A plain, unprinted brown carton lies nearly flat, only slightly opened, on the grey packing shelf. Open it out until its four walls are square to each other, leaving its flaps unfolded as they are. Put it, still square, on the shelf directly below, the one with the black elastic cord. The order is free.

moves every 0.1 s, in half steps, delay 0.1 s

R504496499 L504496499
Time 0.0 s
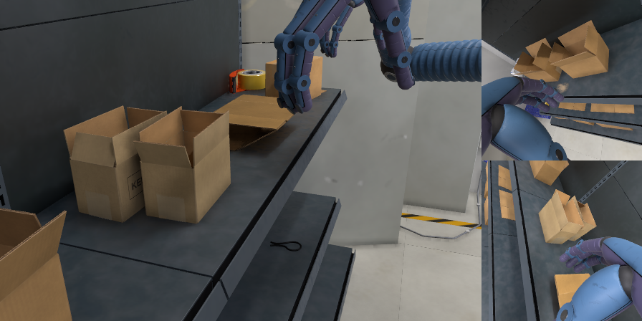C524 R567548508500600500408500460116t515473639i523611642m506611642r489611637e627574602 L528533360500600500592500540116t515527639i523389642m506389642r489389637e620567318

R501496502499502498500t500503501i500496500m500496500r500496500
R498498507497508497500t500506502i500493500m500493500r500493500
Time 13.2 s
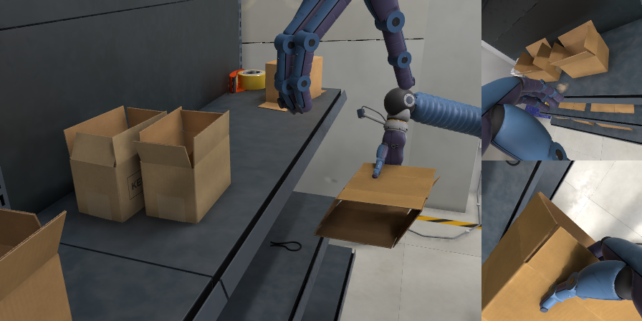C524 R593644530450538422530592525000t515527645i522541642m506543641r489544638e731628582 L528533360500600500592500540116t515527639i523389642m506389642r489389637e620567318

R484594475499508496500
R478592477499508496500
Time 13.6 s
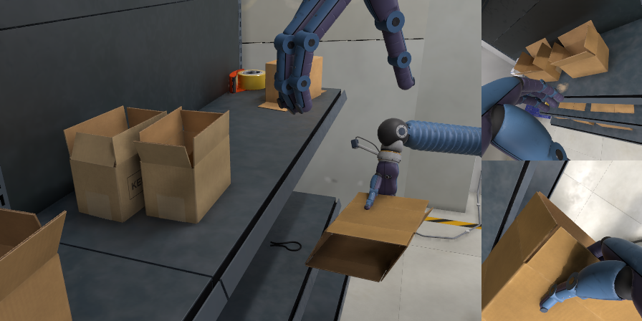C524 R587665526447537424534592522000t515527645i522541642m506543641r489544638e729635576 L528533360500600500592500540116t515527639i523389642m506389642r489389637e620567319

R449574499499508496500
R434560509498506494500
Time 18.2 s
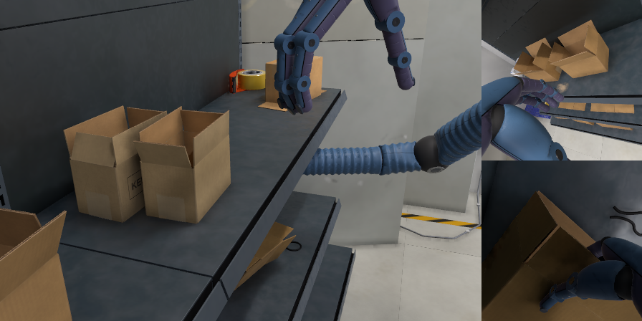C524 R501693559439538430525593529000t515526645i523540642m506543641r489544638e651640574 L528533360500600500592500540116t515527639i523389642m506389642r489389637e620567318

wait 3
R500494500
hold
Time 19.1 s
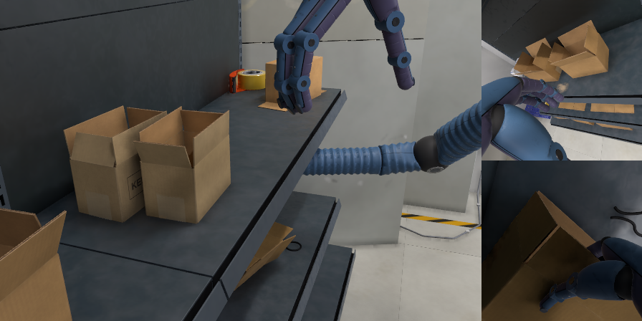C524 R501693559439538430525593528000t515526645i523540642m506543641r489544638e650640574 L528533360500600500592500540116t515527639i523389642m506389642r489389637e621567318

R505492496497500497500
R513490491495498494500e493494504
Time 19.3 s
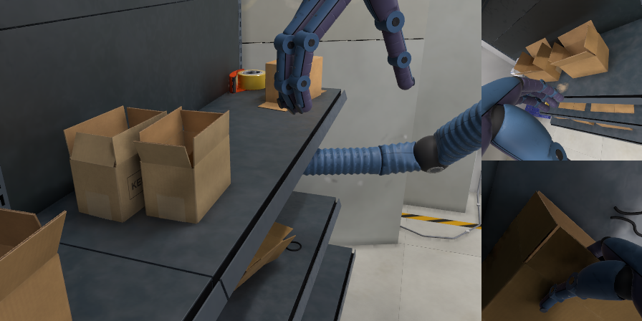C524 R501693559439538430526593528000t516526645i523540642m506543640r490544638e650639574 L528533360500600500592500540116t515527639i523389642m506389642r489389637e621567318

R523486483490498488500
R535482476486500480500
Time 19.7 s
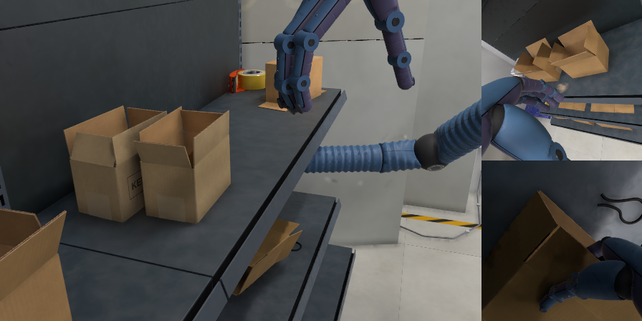C524 R507690555445539426538591519000t516526645i523540642m506543640r490544638e651638576 L528533360500600500592500540116t515527639i523389642m506389642r489389637e621567318

R508484494479500473500
R492490506481498474500
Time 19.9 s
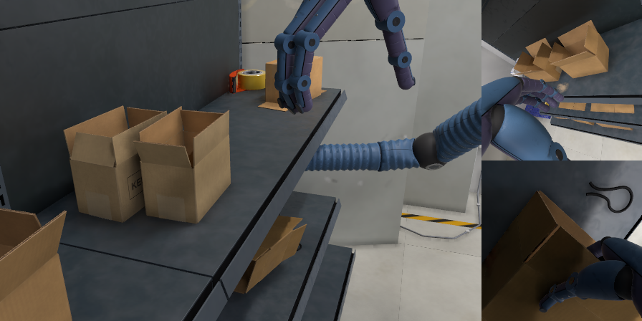C524 R509689554448538424547587512000t516526645i523540642m506543640r490544638e648637576 L528533360500600500592500540116t515527639i523389642m506389642r489389637e621567318

R483494514483498480500
R487502509490500488500
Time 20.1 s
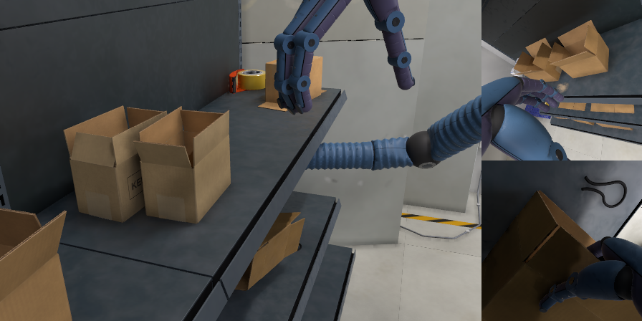C524 R507689555452537421554584507000t516526645i523540642m506543641r490544638e642635575 L528533360500600500592500540116t515527639i523389642m506389642r489389637e620567318

R494508505495500494500
R498508501
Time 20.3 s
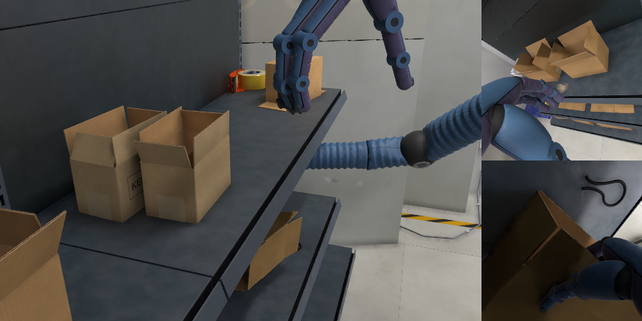C524 R506690556452537420556583505000t515526645i523539641m506543641r490546639e639635574 L528533360500600500592500540116t515527639i523389642m506389642r489389637e620567318

R502506499
Ri493481488r500492496
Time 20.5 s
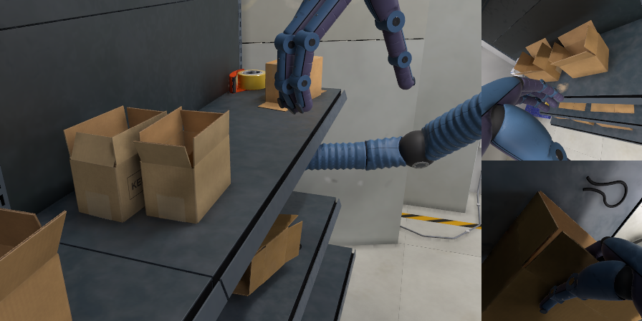C524 R506690556453537420556583505000t514525645i522539641m506543641r490546639e639635573 L528533360500600500592500540116t515527639i523389642m506389642r489389637e621567318

hold
hold
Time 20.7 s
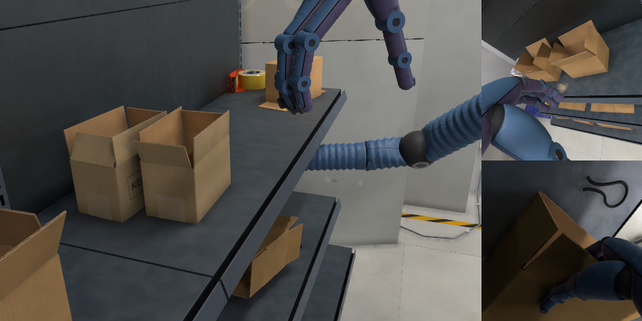C524 R506691556452537420556583505001t514525645i522538641m506543641r489547640e639635573 L528533360500600500592500540116t515527639i523389642m506389642r489389637e621567318

R497500503504500505500i494482488m499494496r501490495
R491502508508500509500
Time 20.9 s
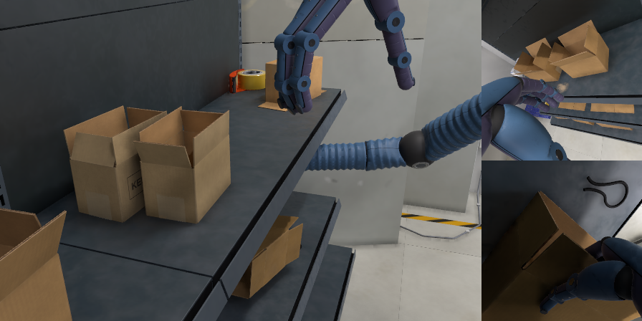C524 R505691556452537421554584506001t514525645i522539641m506543641r489547640e639635573 L528533360500600500592500540116t515527639i523389642m506389642r489389637e621567318

R485506513511500517500
R480508517517500523500
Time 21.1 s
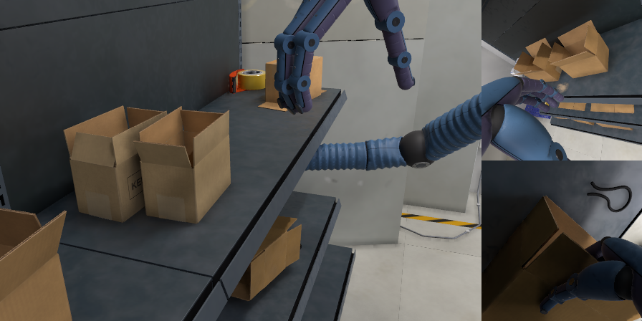C524 R503692557450538422550586510001t514525645i522539641m505543641r490546639e639635574 L528533360500600500592500540116t515527639i523389642m506389642r489389637e620567318

R479512518519500526500
R477514517518500527500
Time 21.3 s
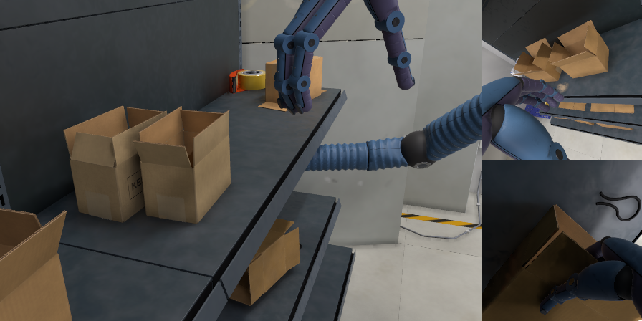C524 R501693559448539424544589515001t514525645i522539641m505543641r490546639e640635574 L528533360500600500592500540116t515527639i523389642m506389642r489389637e620567318

R477514517516500525500
R477512517517502523500
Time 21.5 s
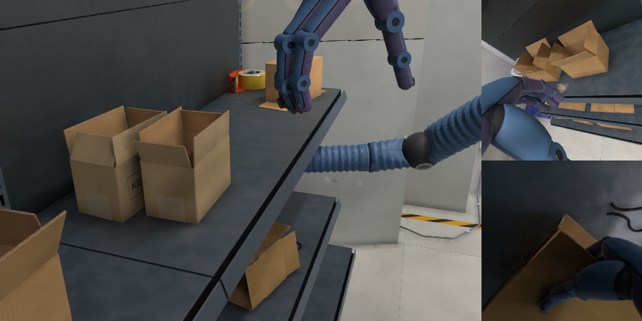C524 R498695562443538427533592522001t514525645i522539641m505543640r490545639e642637573 L528533360500600500592500540116t515527639i523389642m506389642r489389637e620567318

R480510514511502517500
R489508509508500512500
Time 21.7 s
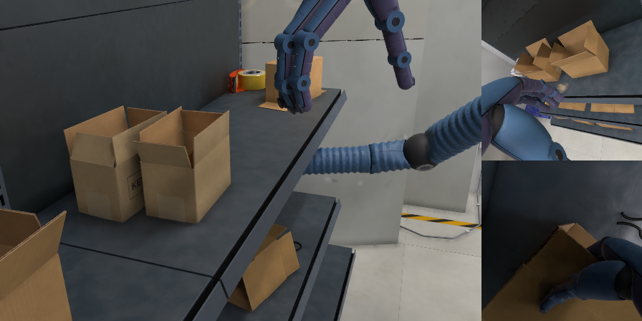C524 R495696564441538429527593526000t515525645i522539641m505542640r490543638e642637573 L528533360500600500592500540116t515527639i523389642m506389642r489389637e620567318

R502500499
R515490490i494481488m500496498r500495497
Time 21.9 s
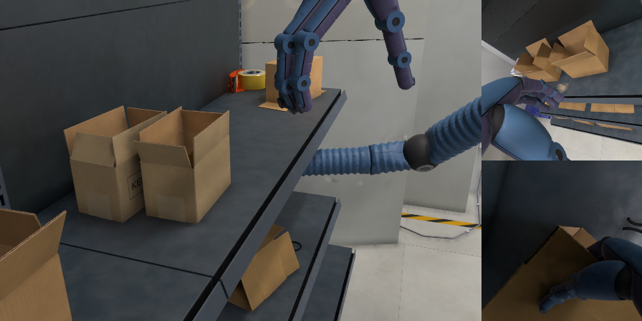C524 R495696564440537429525593528000t515525645i522539641m505542640r490542638e642638573 L528533360500600500592500540116t515527639i523389642m506389642r489389637e620567318

R530484480
R536480474
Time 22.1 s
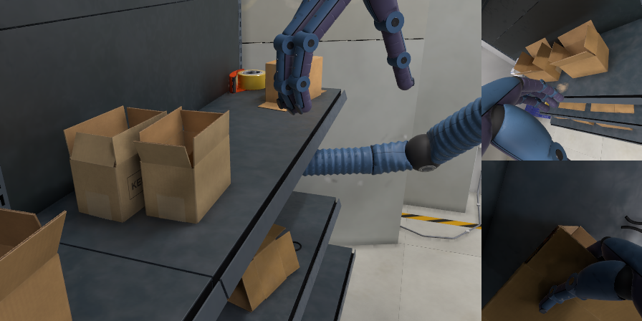C524 R497695562440538430525593528000t515525645i522540641m505542640r489542638e646638574 L528533360500600500592500540116t515527639i523389642m506389642r489389637e620567318

R533484477
R523488483
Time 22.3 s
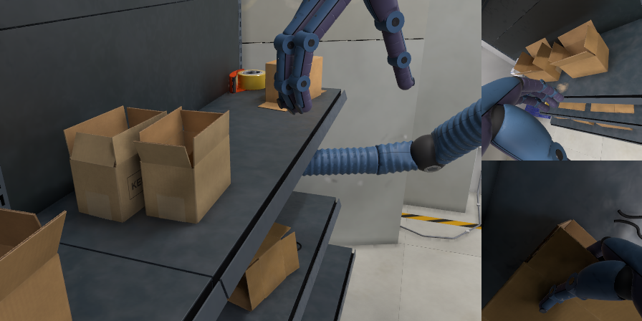C524 R501694560440538430525593528000t515526645i522540642m505542640r489542638e650639575 L528533360500600500592500540116t515527639i523389642m506389642r489389637e621567318

R512492490
hold
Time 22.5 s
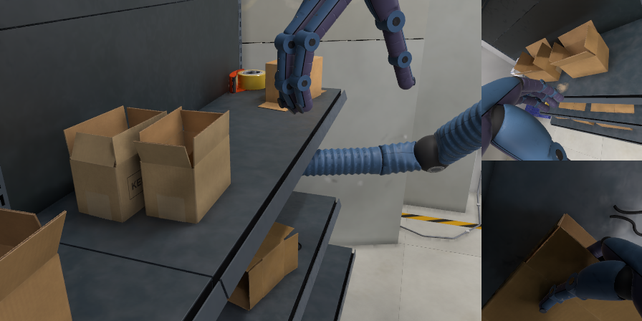C524 R502694558440538430525593528000t515526645i522540642m505542640r489542638e651639575 L528533360500600500592500540116t515527639i523389642m506389642r489389637e621567318

hold
hold
R501498502
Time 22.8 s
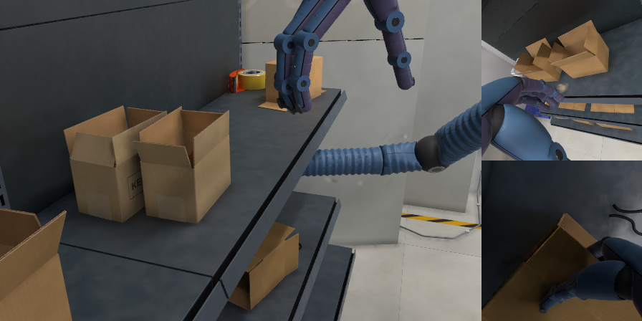C524 R502694558440538430525593528000t515526645i522540642m505542640r489542638e651639575 L528533360500600500592500540116t515527639i523389642m506389642r489389637e620567318

R501502502
R500504500
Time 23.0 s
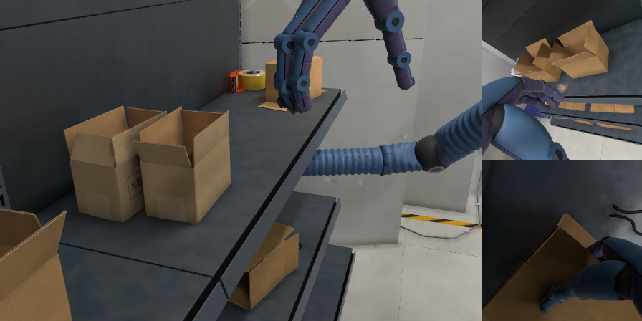C524 R502694559440537430525593528000t515525645i522540642m505542640r489542638e651640575 L528533360500600500592500540116t515527639i523389642m506389642r489389637e620567318

R498502501
hold
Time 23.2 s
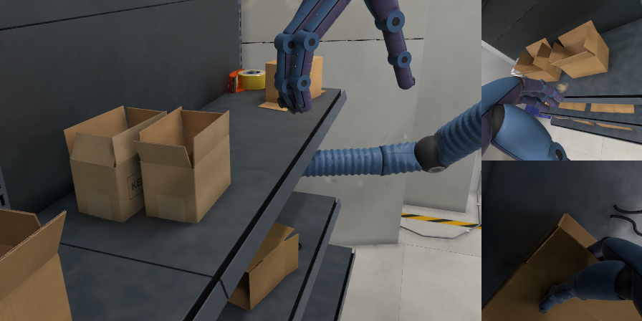C524 R502694559440537430525593528000t515525645i522540641m505542640r489542638e651640574 L528533360500600500592500540116t515527639i523389642m506389642r489389637e620567318

hold
hold
